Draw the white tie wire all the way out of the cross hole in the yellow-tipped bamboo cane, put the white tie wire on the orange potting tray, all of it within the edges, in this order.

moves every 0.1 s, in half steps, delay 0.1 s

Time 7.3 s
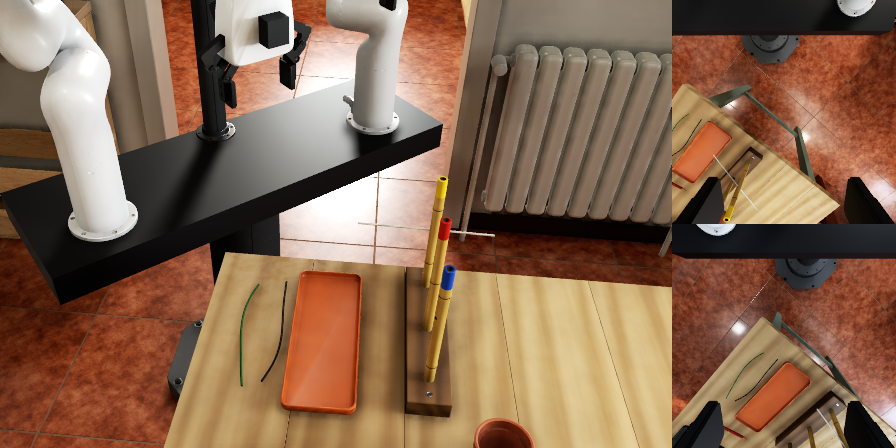C539 R478614461500600500579500561089e375564486 L533592497500600500579500561089e534560598

hold
R511508495502514499500
R528522485507538496500
R543536478510562494500
R549540472512578493500
R550538474513584490500
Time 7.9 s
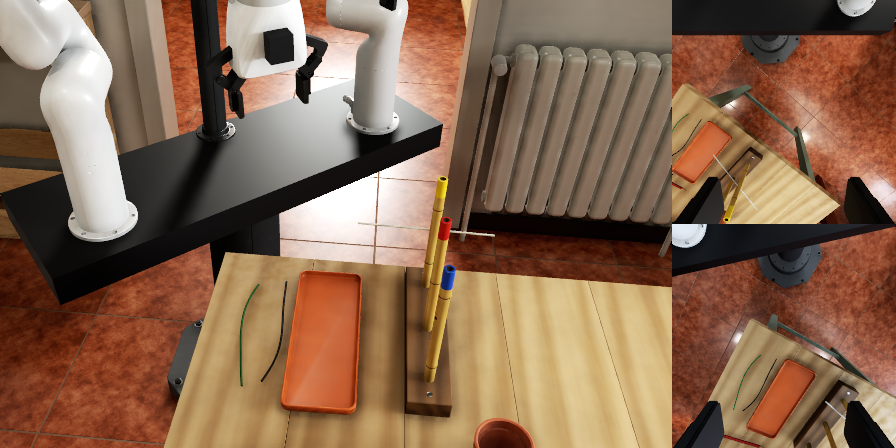C539 R483618458503600504593496537089e379563487 L533592497500600500579500561089e534560598

R547536473513586490500
R543534475514588489500
R543532478513588490500
R543532478513588490500
R540530477511586488488
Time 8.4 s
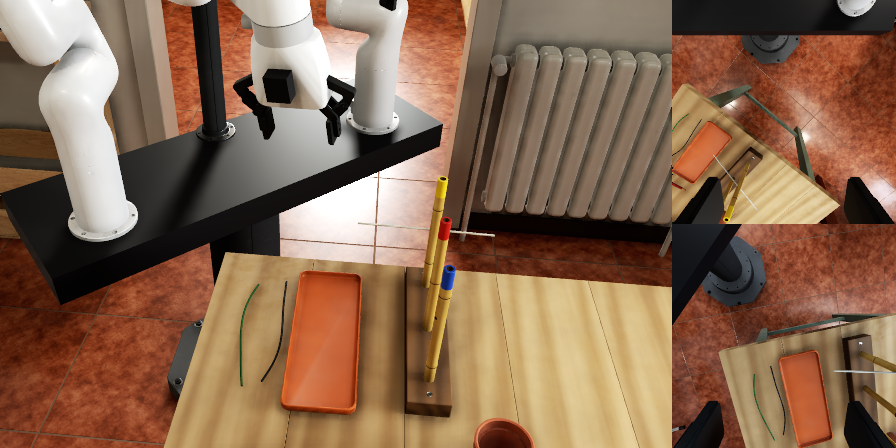C539 R494627453514599508594489467089e386561489 L533592497500600500579500561089e534560598

R540530477513588487500
R540532477514588489476
R541532479513588490500
R540536477513588490486
R541540479511588488500
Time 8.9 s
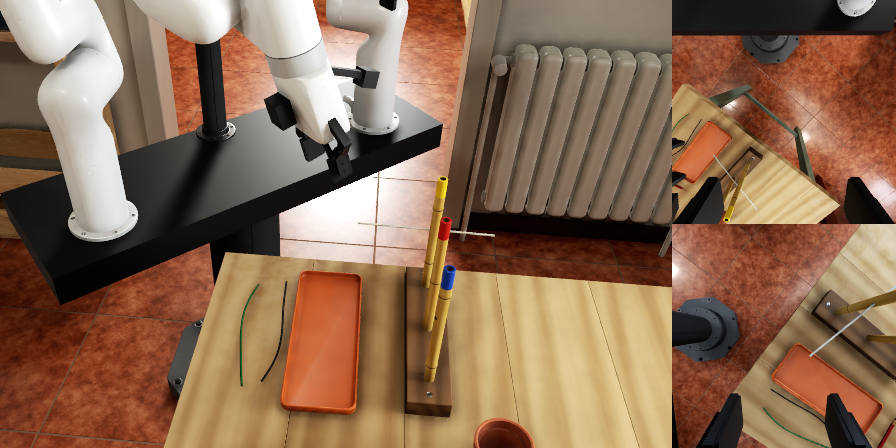C539 R504634447527596504548490413063e391560490 L533592497500600500579500561089e534560598

R543544478511586488483
R544550480513584490500
R542554481513580490483
R539556483509562492500
R533552489
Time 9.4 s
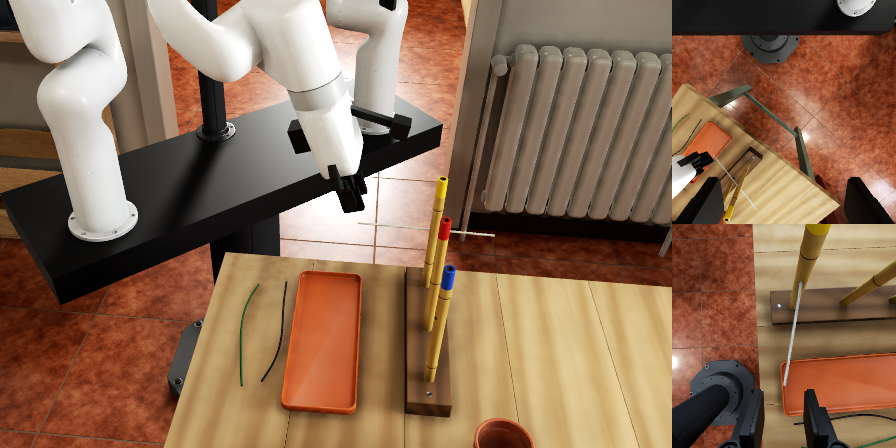C539 R514645442533594493481499402028e400560490 L533592497500600500579500561089e534560598

R525540491499510498500
R517530494
R512520497
hold
hold
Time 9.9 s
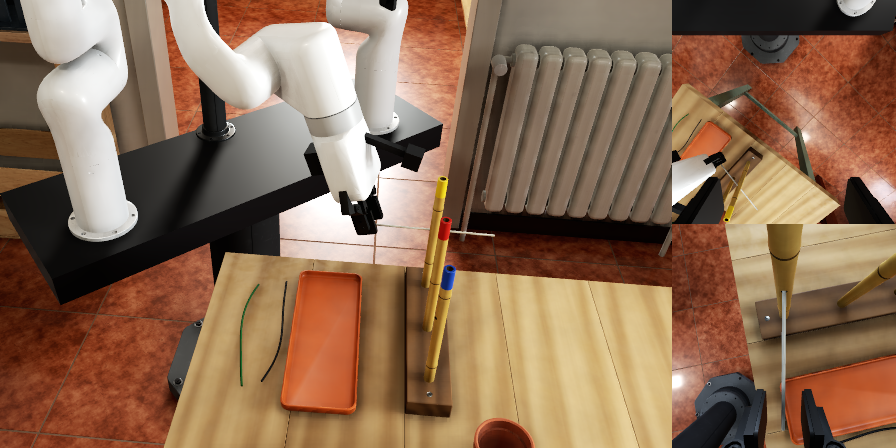C539 R519653441533594490473500404028e409561488 L533592497500600500579500561089e534560598

hold
hold
R500500500500500500472
hold
hold
hold
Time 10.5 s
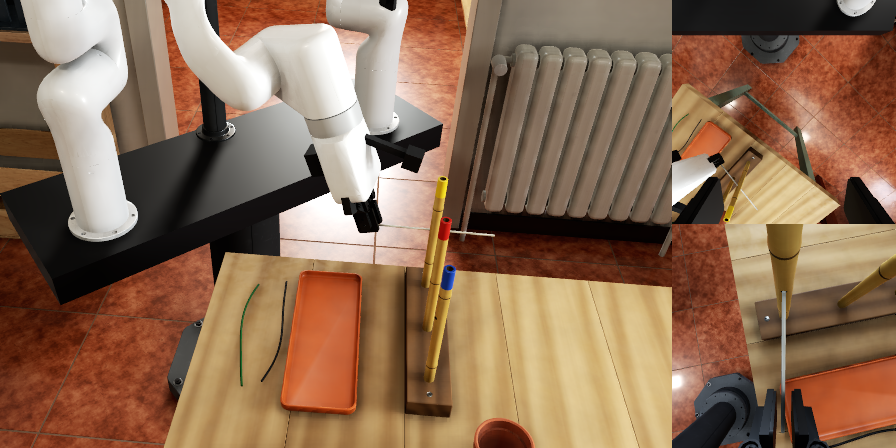C539 R519653441533594490473500404003e409561488 L533592497500600500579500561089e534560598

R497500502
R487502506
R470504509
R455506514
R442510517
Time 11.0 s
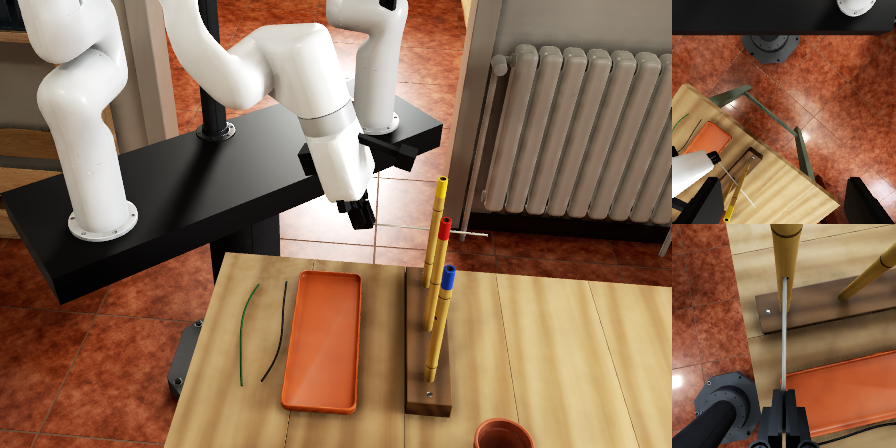C539 R515654442533594490473500404002e407561489 L533592497500600500579500561089e534560598

R434510520
R433512521
R430510520
R434510520e434504511
R440510517
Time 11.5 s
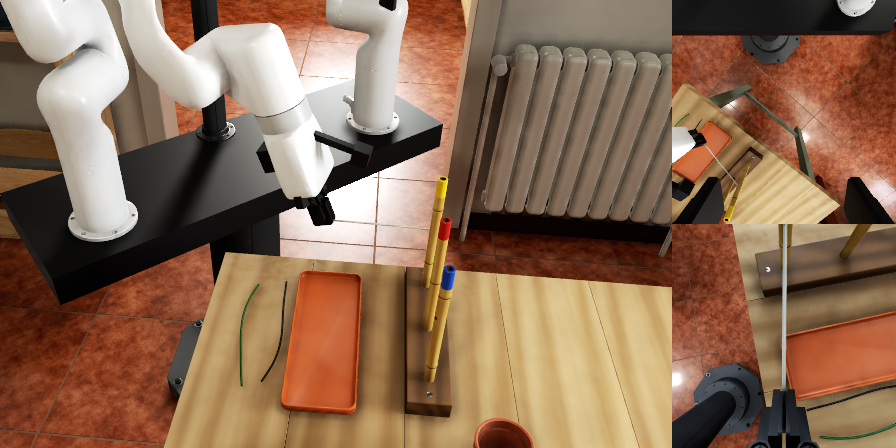C539 R500656446533594490473499404002e394560492 L533592497500600500579500561089e534560598

R452508514
R470506509
hold
hold
hold
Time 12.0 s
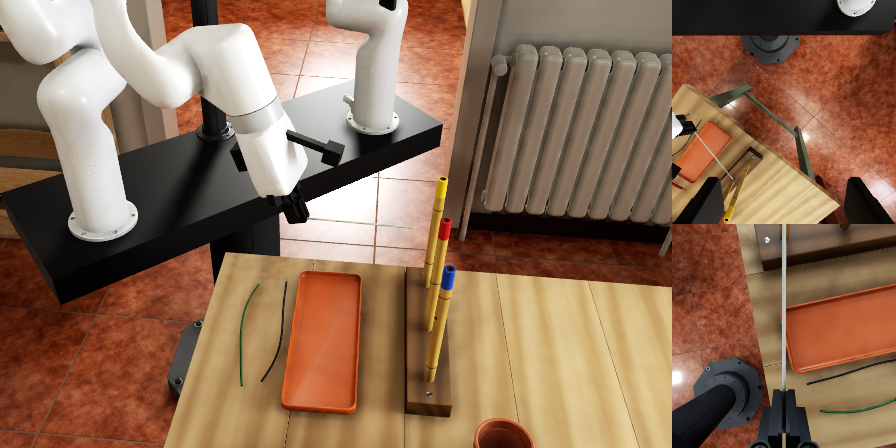C539 R492658448533594490473500404002e384561494 L533592497500600500579500561089e534560598

R512510485504522502500
R524518471507544503500
R531524462508560505500
R527520464508564505500
R524520466509566506500
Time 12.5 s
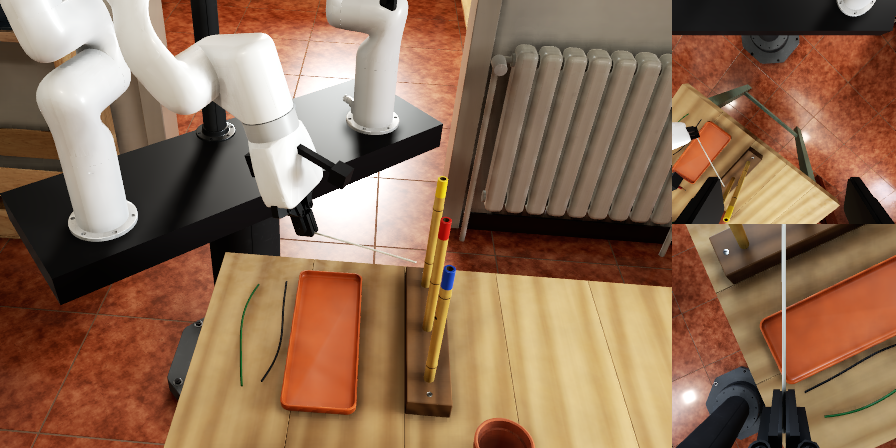C539 R496661443528595486447503415002e392560493 L533592497500600500579500561089e534560598

R525520468509568506500
R523520469507566507500
R521522473507566507500
R519526474509566506500
R517532475509566506500
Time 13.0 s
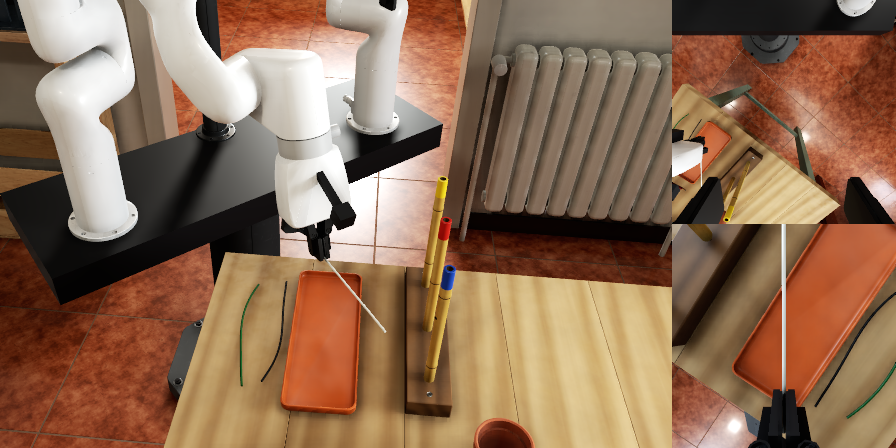C539 R501666436513597481411503455002e407561489 L533592497500600500579500561089e534560598

R517540478508566505500
R514546482506564506500
R510550486505548504500
R506548491504530502500
R502540496
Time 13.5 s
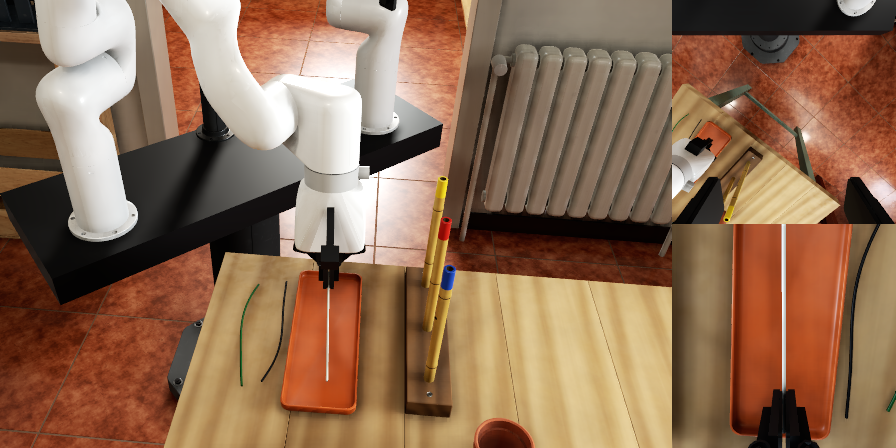C539 R505676432500599484400500501002e421564483 L533592497500600500579500561089e534560598

R501528497500504500500
hold
R500506500
hold
hold
R500500500500500500514
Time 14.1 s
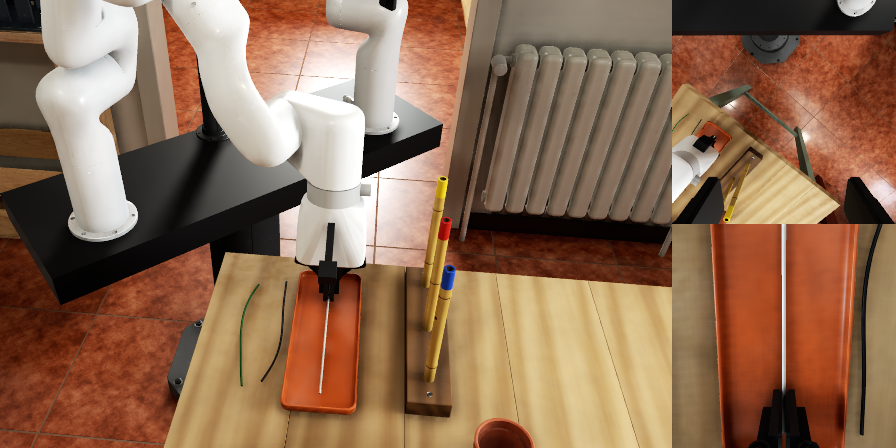C539 R505681432499599485400500505002e425566481 L533592497500600500579500561089e534560598

hold
hold
hold
R500498500500500500518
R500486500
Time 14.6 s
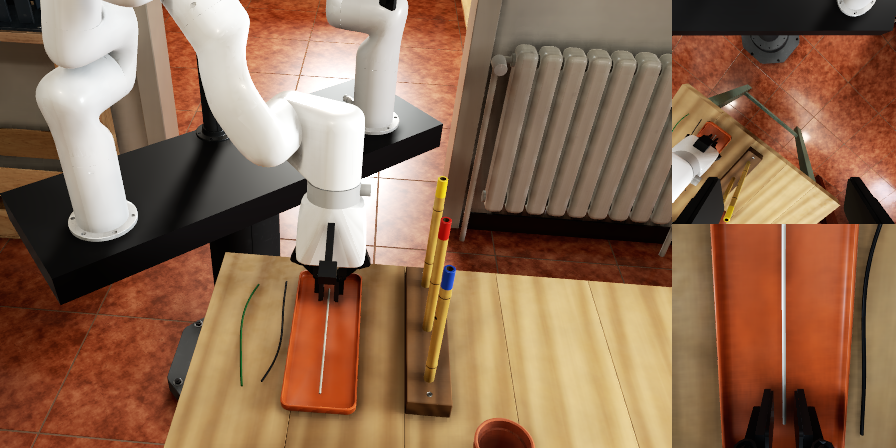C539 R505681432499599485400500505019e425566481 L533592497500600500579500561089e534560598

R500472500500500500538
R502450499
R500438500500500500540
R500428500500500500530
R500428500
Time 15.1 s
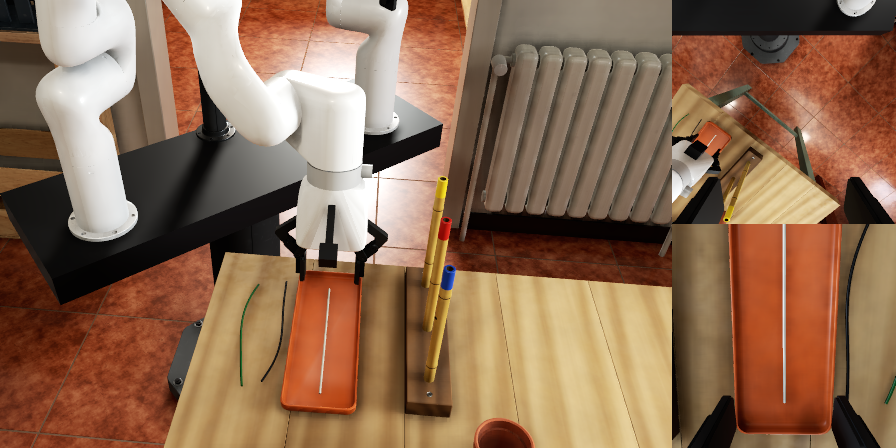C539 R505671431500599484400500505083e421565483 L533592497500600500579500561089e534560598

R500434500
R500442500
R500462500
hold
hold
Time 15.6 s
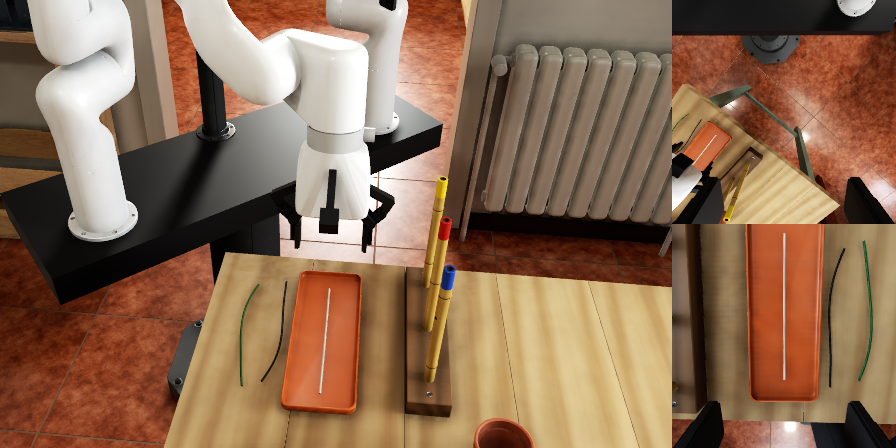C539 R505658431500599484400500505089e415563485 L533592497500600500579500561089e534560598

hold
hold
hold
hold
hold
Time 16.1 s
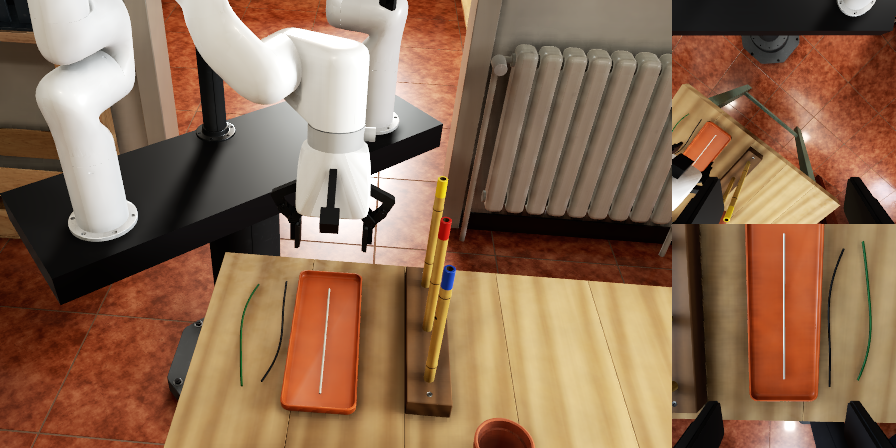C539 R505658431499599485400500505089e415563485 L533592497500600500579500561089e534560598

hold
hold
hold
hold
hold
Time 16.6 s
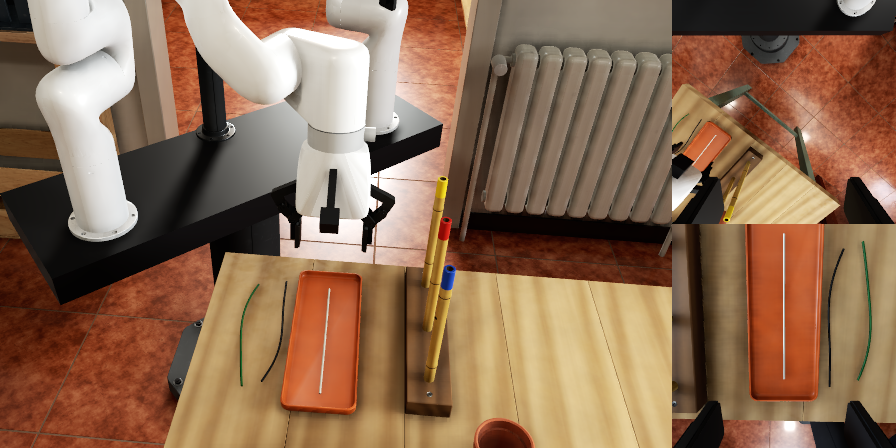C539 R505658431499599485400500505089e415563485 L533592497500600500579500561089e534560598

done
